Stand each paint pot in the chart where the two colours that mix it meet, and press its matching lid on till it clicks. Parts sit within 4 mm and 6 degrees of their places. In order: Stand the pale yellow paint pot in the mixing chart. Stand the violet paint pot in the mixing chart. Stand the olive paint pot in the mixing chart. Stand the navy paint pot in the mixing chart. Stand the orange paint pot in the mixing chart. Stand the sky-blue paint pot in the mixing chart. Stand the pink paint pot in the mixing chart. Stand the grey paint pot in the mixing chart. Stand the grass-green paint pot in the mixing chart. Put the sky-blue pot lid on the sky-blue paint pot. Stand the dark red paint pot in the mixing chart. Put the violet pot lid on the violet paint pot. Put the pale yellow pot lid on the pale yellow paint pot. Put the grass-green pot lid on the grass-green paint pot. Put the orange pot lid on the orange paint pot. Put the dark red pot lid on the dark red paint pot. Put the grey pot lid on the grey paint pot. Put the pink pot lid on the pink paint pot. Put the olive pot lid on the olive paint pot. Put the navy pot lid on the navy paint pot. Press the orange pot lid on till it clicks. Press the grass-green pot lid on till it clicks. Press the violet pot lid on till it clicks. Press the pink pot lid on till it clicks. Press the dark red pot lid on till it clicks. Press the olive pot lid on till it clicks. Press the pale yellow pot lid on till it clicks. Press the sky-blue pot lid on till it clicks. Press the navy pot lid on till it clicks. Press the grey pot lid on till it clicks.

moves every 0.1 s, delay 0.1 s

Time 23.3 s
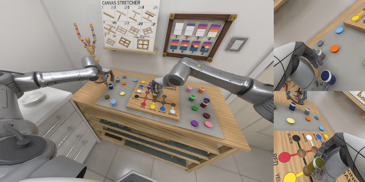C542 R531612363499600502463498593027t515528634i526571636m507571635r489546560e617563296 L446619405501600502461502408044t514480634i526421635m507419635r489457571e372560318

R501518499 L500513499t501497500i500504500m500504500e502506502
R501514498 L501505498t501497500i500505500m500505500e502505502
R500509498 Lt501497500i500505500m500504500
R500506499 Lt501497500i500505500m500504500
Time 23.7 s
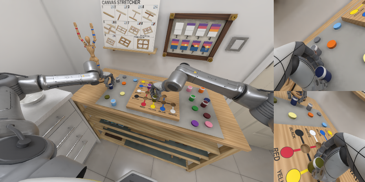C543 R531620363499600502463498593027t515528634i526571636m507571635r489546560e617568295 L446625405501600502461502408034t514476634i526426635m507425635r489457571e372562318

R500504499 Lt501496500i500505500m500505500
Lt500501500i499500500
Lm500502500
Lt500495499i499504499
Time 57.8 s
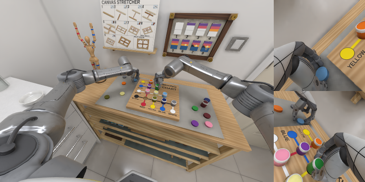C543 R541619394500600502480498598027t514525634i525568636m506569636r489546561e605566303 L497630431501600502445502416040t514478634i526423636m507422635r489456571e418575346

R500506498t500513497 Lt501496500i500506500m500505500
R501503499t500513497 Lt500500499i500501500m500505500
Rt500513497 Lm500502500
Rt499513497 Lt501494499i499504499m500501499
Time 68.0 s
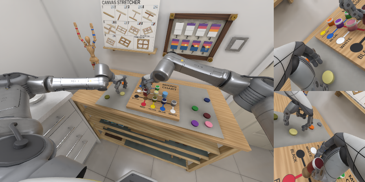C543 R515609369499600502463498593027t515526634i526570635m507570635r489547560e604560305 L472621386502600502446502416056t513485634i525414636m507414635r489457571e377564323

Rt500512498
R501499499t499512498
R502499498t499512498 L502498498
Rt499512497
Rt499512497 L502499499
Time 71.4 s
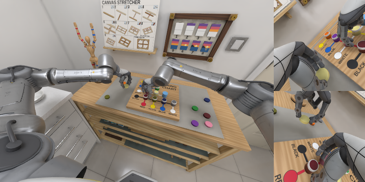C543 R518614368499600502466498594053t513515634i526584636m507584635r489545565e606563304 L484608385502600502439503421022t515470633i525433635m507430634r489454560e385560330

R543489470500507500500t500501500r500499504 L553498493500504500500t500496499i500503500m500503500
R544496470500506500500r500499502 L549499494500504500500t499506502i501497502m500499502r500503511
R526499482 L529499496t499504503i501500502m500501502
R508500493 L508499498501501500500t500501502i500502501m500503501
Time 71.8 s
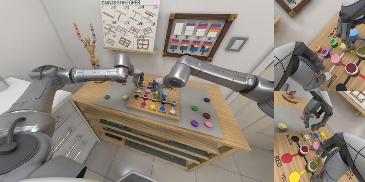C543 R533608357499600503475497597056t513515634i526586636m507587635r489544571e619559295 L505608382501600501434502425012t516463632i525437635m507434634r489455563e401566341

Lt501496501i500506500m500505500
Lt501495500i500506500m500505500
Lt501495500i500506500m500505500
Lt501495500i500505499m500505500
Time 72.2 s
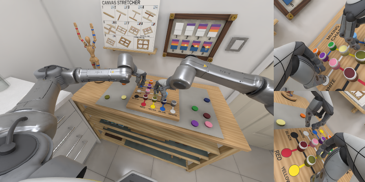C543 R535608356499600502476498597056t513515634i526586636m507587635r489543571e621558293 L507608382501600502433502426008t516463635i526440636m507438635r489457571e403566342

R502499498 L499499498t500501500i500495499m500498500
R508499493500502500500 L490499497500498500500t499505500i500490500m500493500
R516499488500504500500 L480499495500496500500t499509500i500486500m500489500
R524499482500505500500 L469499492500496500500t498510500i500488500m500489500
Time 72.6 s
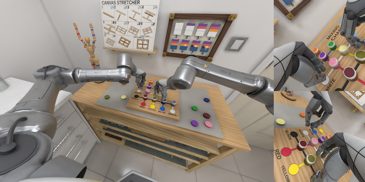C543 R536608355499600502477498597056t513515634i526586636m507587635r489543571e622558292 L506608382501600502434502425008t516462634i526439635m507438635r489457571e401566341

R531499478500506500500 L460499490500496500500t498511500i500489500m500489500
R537499474500506500500 L453501488500495500500t498511500i500489500m500489500
R540499472500505500500 L452505488500495500500t498511499i500489500m500489500
R543500471500505500500 L459516490500495501500t498510499i500490500m500490500
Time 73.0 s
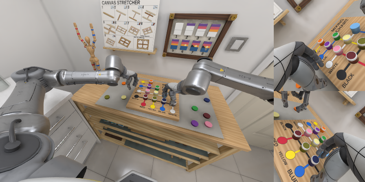C543 R548608346499600503485497599056t513515634i526586636m507587635r489543571e632557282 L490608378502600502439503421036t514475634i526423635m507423635r489457571e387563332

R543499471499505500500 L471526493500496501500
R543500471499506500500 L484529496499496501500
R542500472499506500500 L494525498
R541502472500505500500 L499514499500499500500
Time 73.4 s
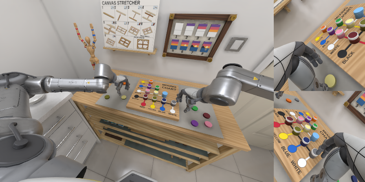C542 R567608335499600503492497600056t513515634i526586636m507587635r489543571e644554263 L476617376501600502444503417055t513485634i526414635m507413635r489457571e377564323

R540507473500505499500 L500504499
R531517477499505499500
R522526484499505500500 L500499499
R512527492499505500500
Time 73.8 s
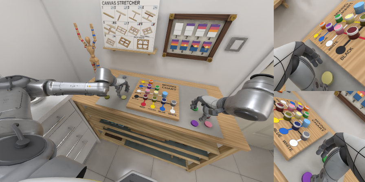C542 R582612324500600503500497600056t513515634i526586636m507587635r489543571e651551244 L476621376501600502445503417055t513485634i526414635m507413635r489457571e377567323

R505523497500504500500
R501513499
hold
hold
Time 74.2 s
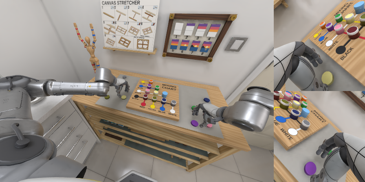C542 R586621322499600502505498600056t513515634i526586636m507587635r489543571e652555241 L476621376501600502445502417055t513485634i526414635m507413635r489457571e377567323

hold
R499499499
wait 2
R500499499 L499500499
hold
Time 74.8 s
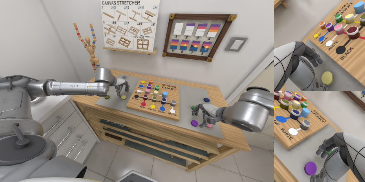C542 R585621322500600503505497600056t513515634i526586636m507587635r489543571e652555241 L476621376501600502445502417055t513485634i526414635m507413635r489457571e377567323

hold
hold
R500510499t501504500i500496500m500497500
R499520499t501505500i500495500m500495500
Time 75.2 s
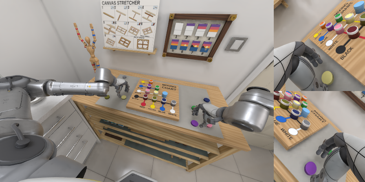C542 R586622322500600503505497600055t513515634i526586636m507587635r489543571e652555241 L476621376501600502445502417055t513485634i526414635m507413635r489457571e377567323

R499522499t501505500i500495500m500495500
R500517499t501504500i500494500m500495500
R500509499t501504500i500494500m500495500
Rt501504500i500494500m500495500
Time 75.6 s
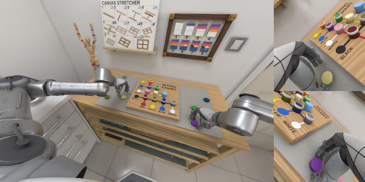C542 R585630322500600502505498600043t514521634i526579636m507580635r489543571e651560242 L476621376501600502445502417055t513485634i526414635m507413635r489457571e377567323

Rt501504500i500494500m500495500
Rt501505500i500494500m500495500 L500499500
Rt501505500i500494500m500495500
Rt501506500i500494500m500495500
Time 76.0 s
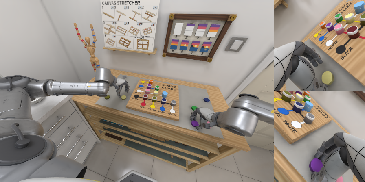C542 R585630322500600502505498600035t514522634i526572636m507573635r489543571e652561242 L476621376501600502445502417055t513485634i526414635m507413635r489457571e377567323

R500501499t500502499i500499499m500495500
Rt501504499i499497499m500499500
Rt501509499i499495499m500499499r500500499
Rt501513498i499493498m500497498r500500497
R500499499t501515497i499492498m500495498r500500497
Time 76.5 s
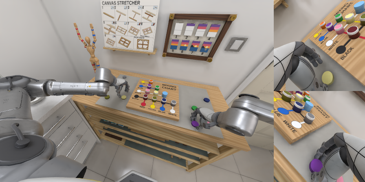C542 R585630322500600502505498600032t514522634i526570636m507571635r489543571e652561242 L476621376501600502445502417055t513485634i526414635m507413635r489457571e377567323

R500490500t501515497r500500497
R499478500t501515497r500500497
R499465500500498500500t501514498r500500497
R497458502500496500500t501514498r500500497
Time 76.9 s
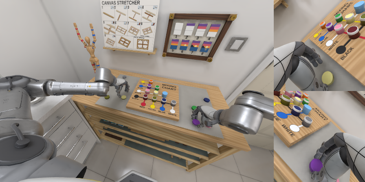C542 R585624322500600502505498600031t514523634i526570636m507570635r489544566e652558242 L476621376501600502445502417055t513485634i526414635m507413635r489457571e377567323

R488458515500495500500t501514498r500501497
R477466529500495500500t501514498r500501497
R469480539500495500500t501514497
R465492543500495500500t501514497r500501498
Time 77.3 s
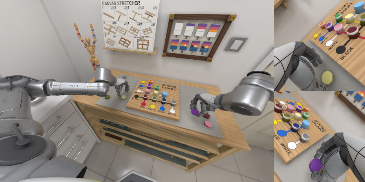C542 R579609330500600502498498600031t514523635i526570636m507571635r489544562e650552248 L476621376501600502445502417055t513485634i526414635m507413635r489457571e377567323

R464498545500495500500t501514497
R464499545501495500500t501513497r500501499
R465500544501495500500t501513497r500501499
R465500544501496500500t501513498
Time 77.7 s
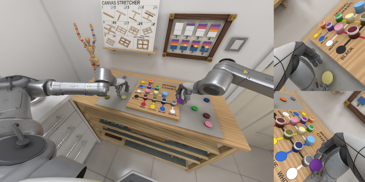C542 R564608350500600501490499600031t514523634i526570636m507571635r489546561e640556271 L476621376501600502445502417055t513485634i526414635m507413635r489457571e377567323

R464500544501496500500t501513498
R464500544501495500500t501513498
R465499545502495500500t501514498
R466499545502495500500t501514498
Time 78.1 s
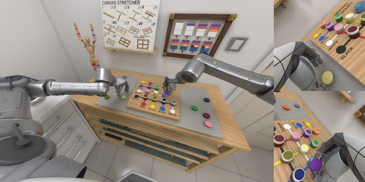C543 R549608369500600501483499599031t514523634i526570636m507571635r489546560e626559289 L476621376501600502445502417055t513485634i526414635m507413635r489457571e377567323

R466500545502495500500t501514497
R466500544502495501500t501514497
R468501541501495501500t501514497
R472502537502496500500t501513497
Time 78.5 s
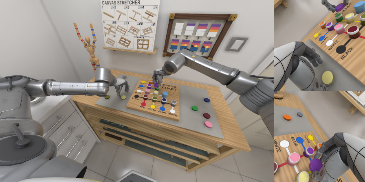C543 R534608388499600501476499597031t514523634i526570636m507571635r489546560e608560303 L476621376501600502445502417055t513485634i526414635m507413635r489457571e377567322

R479506528502497500500t501513497
R487508518502497500500t501513497
R495507509t501513498
Rt501513498
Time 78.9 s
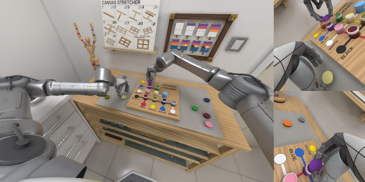C543 R526610399500600501471499596031t514523634i526570636m507571635r489546560e594561310 L476621376501600502445502417055t513485634i526414635m507413635r489457571e377567322

Rt501513498
Rt501514498
R501500499t501514498 L500501499t500498500i500502500m500502500e502499502
R501505499t501514497 L500510499t501494501i500505500m500505500e502506501
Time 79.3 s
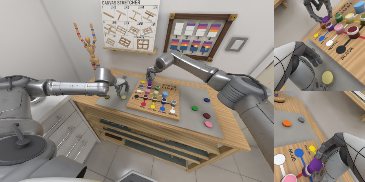C543 R526611400500600502471498596031t514523635i526570636m507571635r489546560e593562310 L476621376501600502445502417055t513485634i526414635m507413635r489457571e377567323

R501511499t501514497 L500519499m500505500e502512500
R501513499t501513497 L500521498t501496500i500505500m500505500
R501511499t500513497 L501517499t501496500i500505500m500505500
R501508498t500513497 L501509499t501496500i500505500m500505500
